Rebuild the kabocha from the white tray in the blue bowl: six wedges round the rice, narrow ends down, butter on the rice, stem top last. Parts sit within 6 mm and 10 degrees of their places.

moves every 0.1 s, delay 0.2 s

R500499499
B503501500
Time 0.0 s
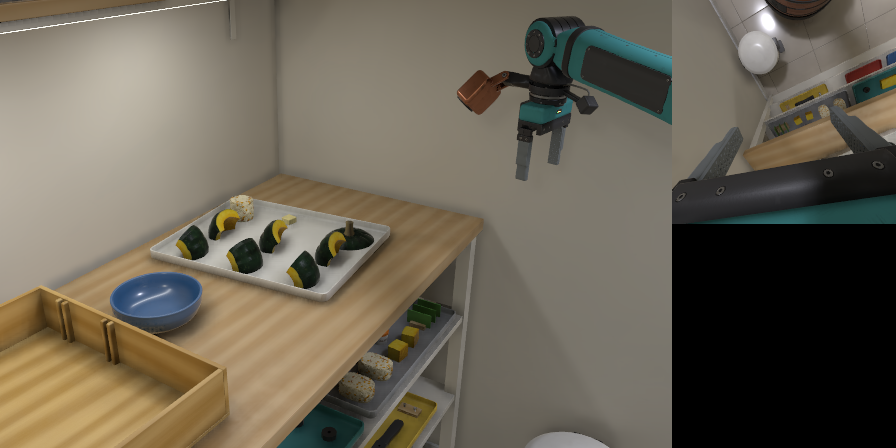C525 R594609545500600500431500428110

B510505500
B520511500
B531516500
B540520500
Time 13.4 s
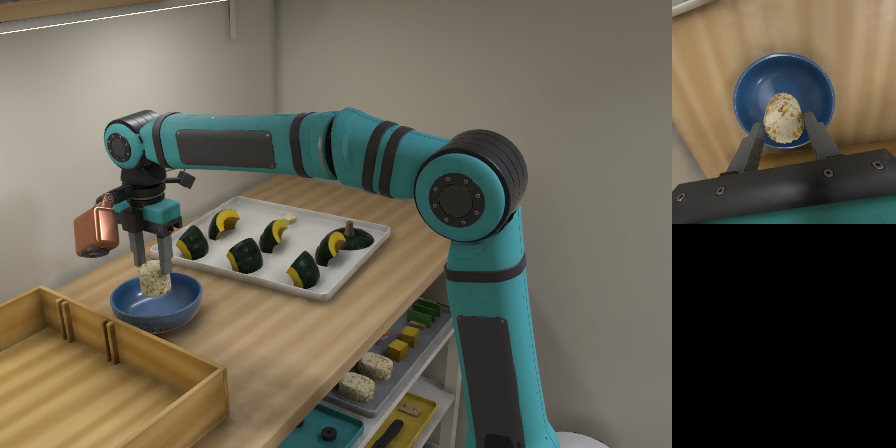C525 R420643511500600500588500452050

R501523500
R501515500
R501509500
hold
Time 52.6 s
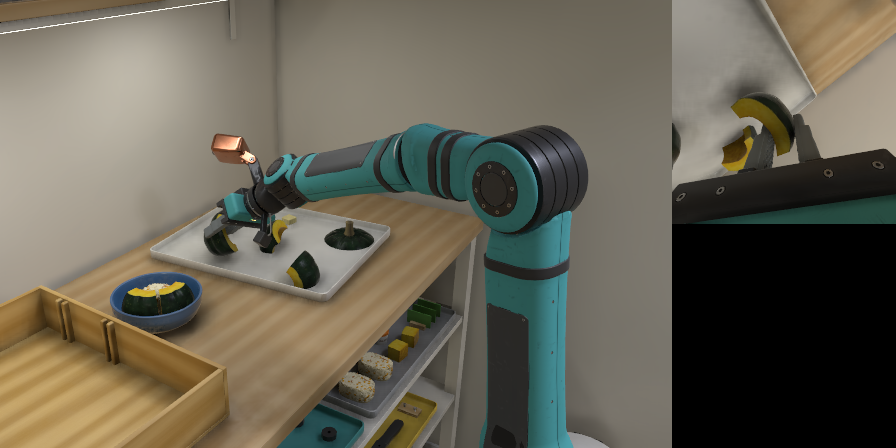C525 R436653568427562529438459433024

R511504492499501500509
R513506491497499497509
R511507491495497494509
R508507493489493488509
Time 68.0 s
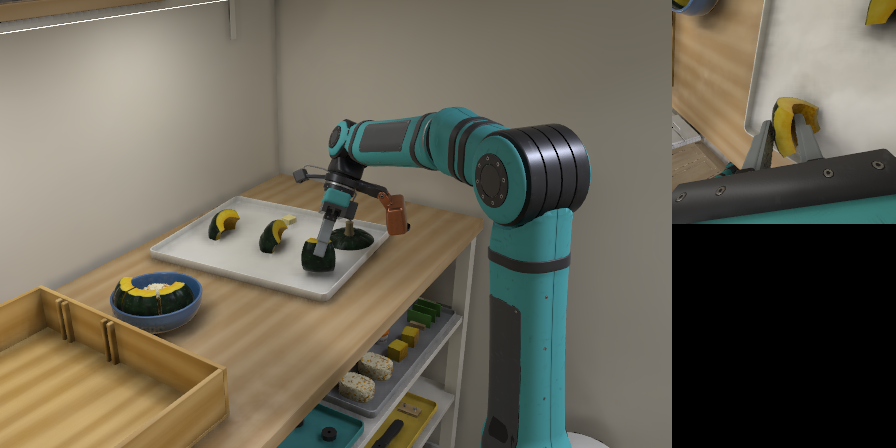C525 R491656549475586456493544590027

hold
R501500498500498496500
hold
hold
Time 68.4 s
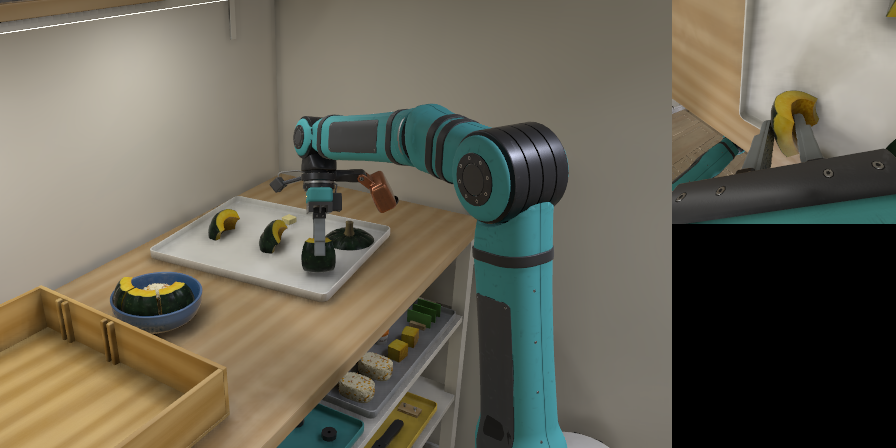C525 R492656549502590456493544590027

hold
R500499499500500500490
hold
R500498498
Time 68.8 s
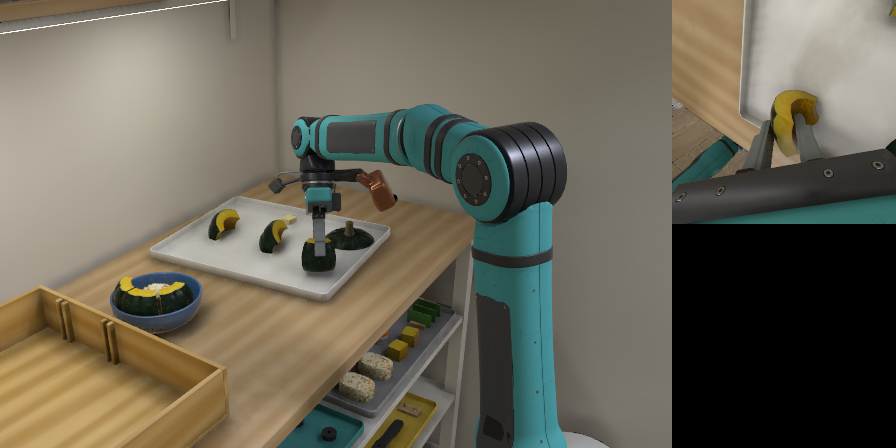C525 R492656549503590456492544590027

R500498498499500500490
R500495498500500500490
R500493498500500500490
R500490499
R500487498500499500500
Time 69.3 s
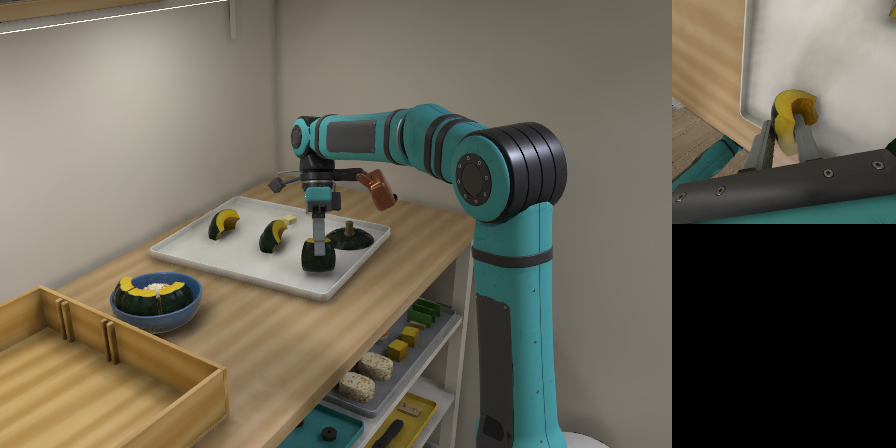C525 R492655549503590456493544590024

R497481497500495500500
R492476494501490501500
R483475488503480502500
R474477482504471503500
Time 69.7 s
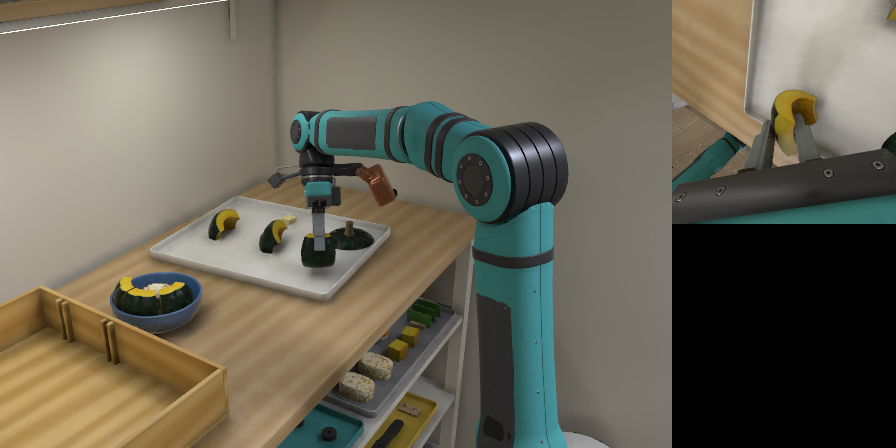C525 R492652549504590456491544589024

R465479476505463504500
R460482473505459505500
R457484472504457505500
R456485471503456504500
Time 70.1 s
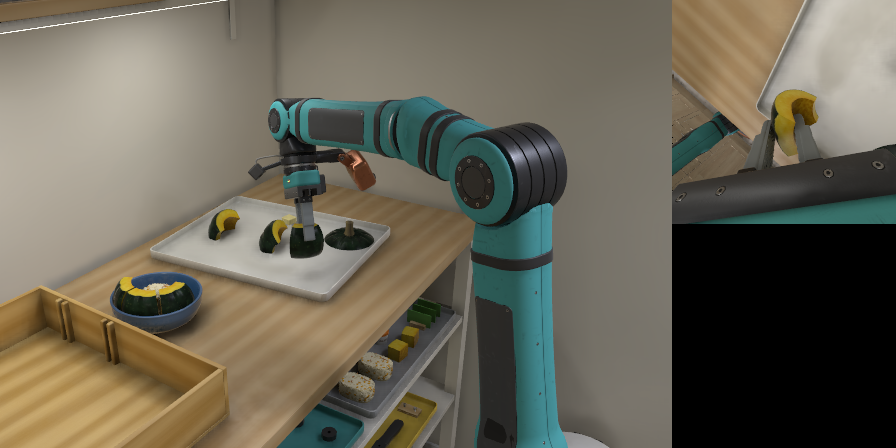C525 R485645545513592462466540585024

R454486471503456503500
R454487471503456502500
R454487471502456501500
R454488472501456501500
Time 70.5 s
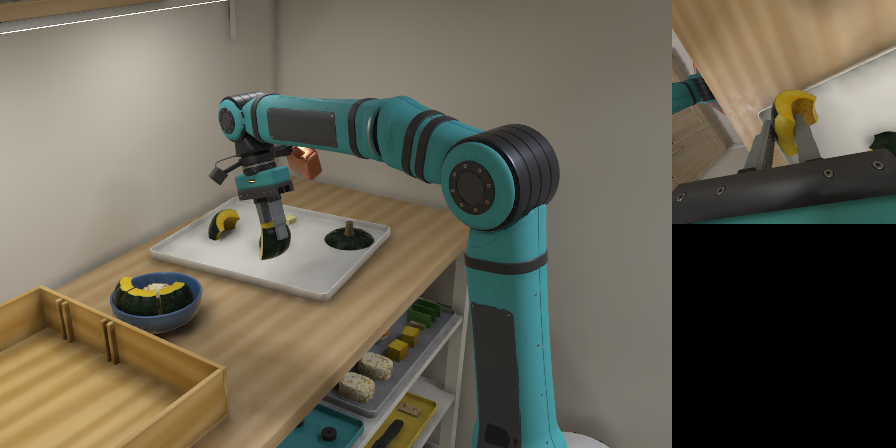C525 R471640536525594476428535560024

R453488472501456500500
R454489473501456499500
R456490474501457498500
R460490476500459497500
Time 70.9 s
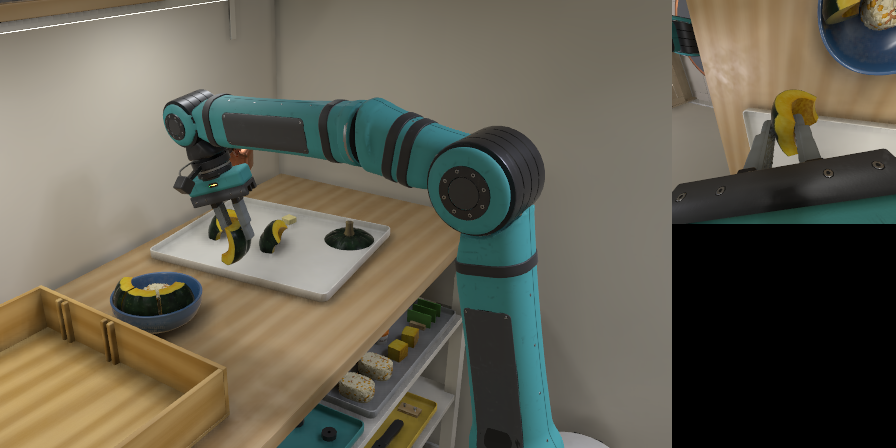C525 R455636527532594492407533518024

R469492481500467497500
R478494487500476498500
R488496493500486499500
hold
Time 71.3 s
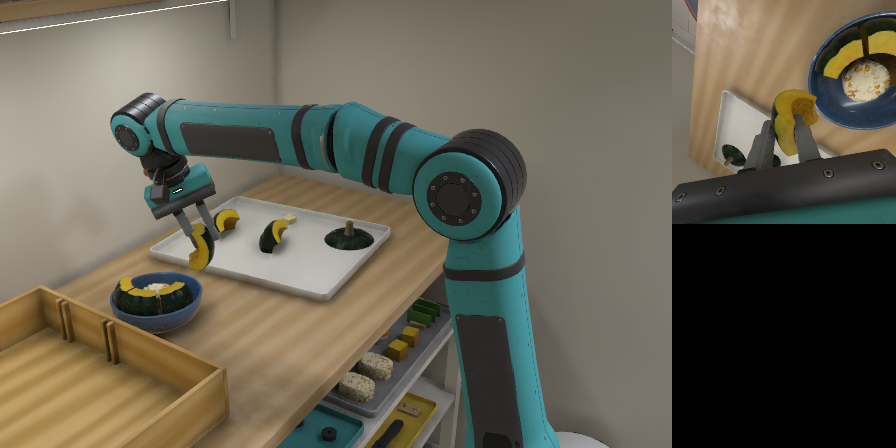C525 R442633519535593509410537475024

hold
hold
hold
hold
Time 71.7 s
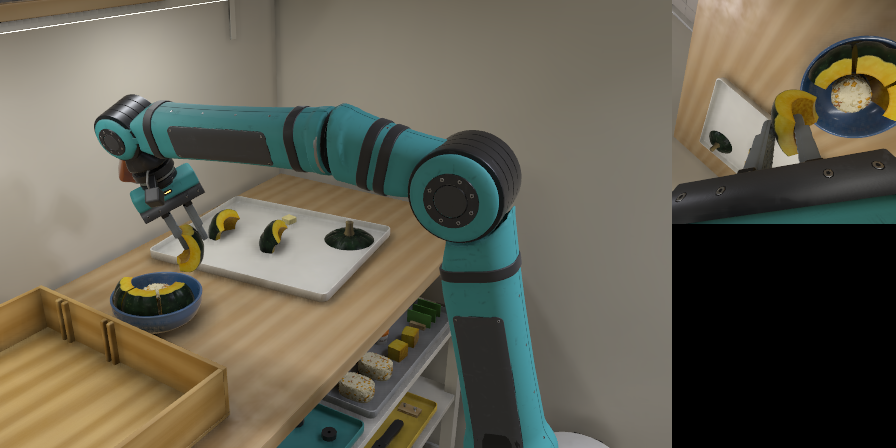C525 R438633518535593513415537464024

hold
R502498500
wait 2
R500505499501501500509
R499512499501501499500
R497522498501502498500
R496528498501502498500
R494531497
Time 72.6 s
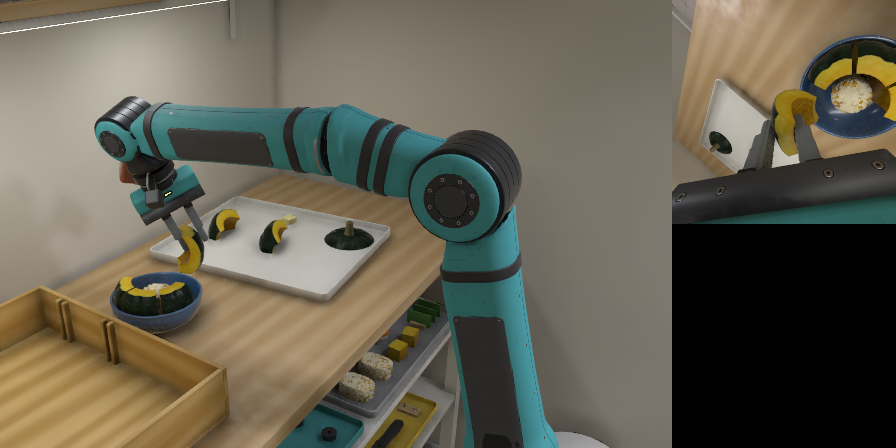C525 R438634518535593514414538465025

R494531497
R494526497
R495522498
R497518498
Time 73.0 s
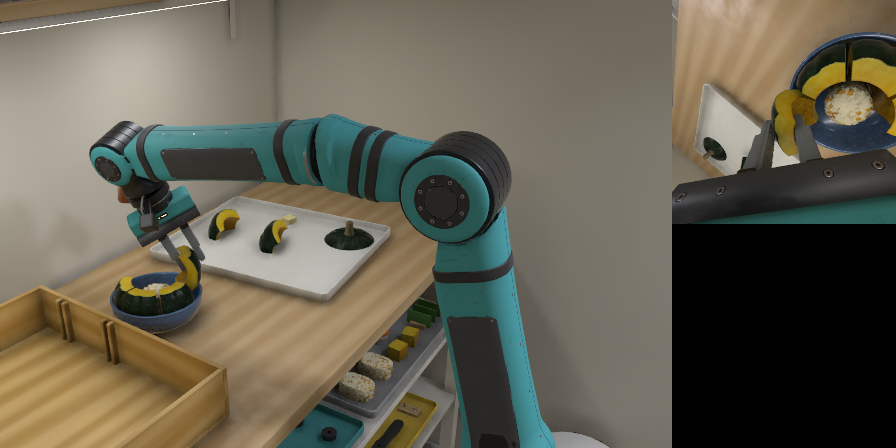C525 R436644517537592514415540467025

R498516499
R500513499
R500510500
R501506500
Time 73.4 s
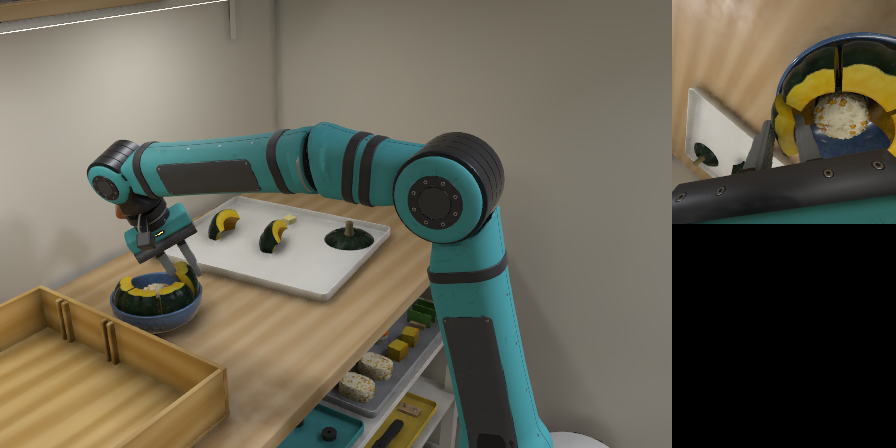C525 R435651516537592514415540467025

hold
hold
hold
hold
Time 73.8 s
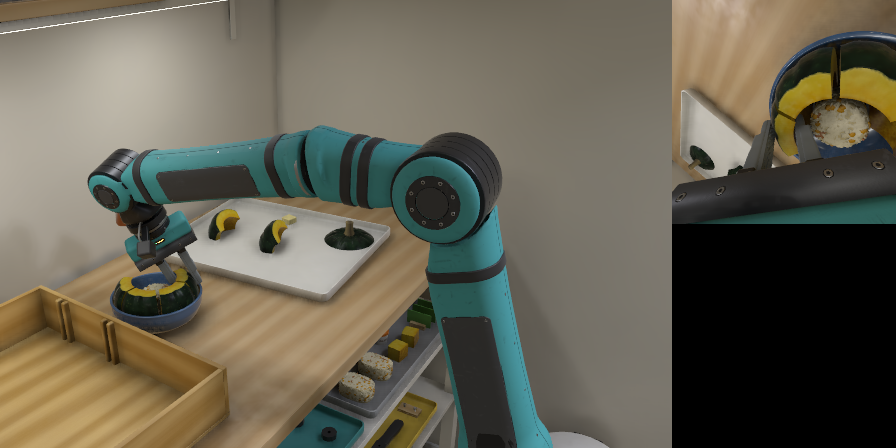C525 R434654516537592514414540467025

R501498500500500500510
R501498500500500500508
hold
hold
R500497499500500501500
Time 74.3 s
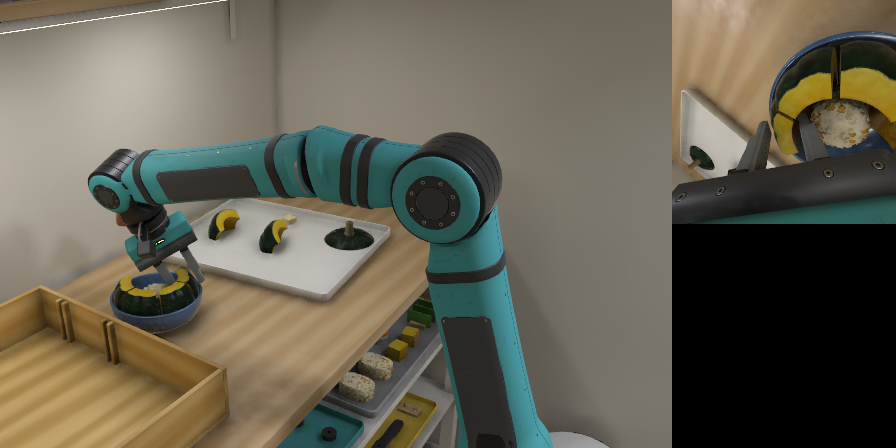C525 R434654516537592514414540467034

R499492499500500502500
R496484498499500504500
R493474497498500507500
R491467497497500508500
